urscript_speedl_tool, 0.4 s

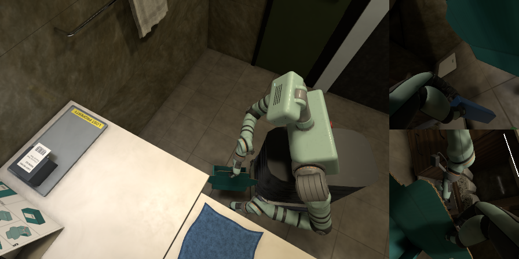R 176 1228 408, -34 94 3, -10 0 -99, 0, tips 12 35 104, 17 44 105, 4 45 104. L 199 1379 250, 1 100 0, 98 -1 -18, 10, tips 12 -27 104, 17 -49 105, 4 -50 105. Base. Camera 1757, -2 87 49, 100 2 0

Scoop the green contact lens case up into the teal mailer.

speedl(in_tool([-0.001, 0.000, -0.001, 0.00, -0.01, -0.01]), a=5) # right
rq_move(255) # right
set_thumb([0.000, 0.000, 0.000]) # right
set_index([0.000, 0.000, 0.000]) # right
set_middle([0.000, 0.000, 0.000]) # right
speedl(in_tool([0.001, -0.002, -0.002, 0.01, -0.01, 0.00]), a=5) # left
rq_move(255) # left
set_thumb([0.000, 0.000, 0.000]) # left
set_index([0.000, 0.000, 0.000]) # left
set_middle([0.000, 0.000, 0.000]) # left
set_base([0.000, 0.000, 0.000])
